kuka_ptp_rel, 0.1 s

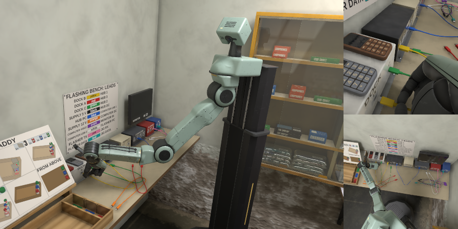R joints 15 37 62 -35 -101 134, 666 -300 34, 35 -24 -90, -82 -55 -17, 0, tips 22 45 129, 25 62 131, 8 53 81, -14 50 72. Torso joints 604. Base. Camera 895 952 817, -47 -82 -31, -88 47 7

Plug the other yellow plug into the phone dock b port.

PTP_REL {A1 0.05, A2 -0.01, A3 0.13, A4 -0.01, A5 -0.04, A6 -0.09}
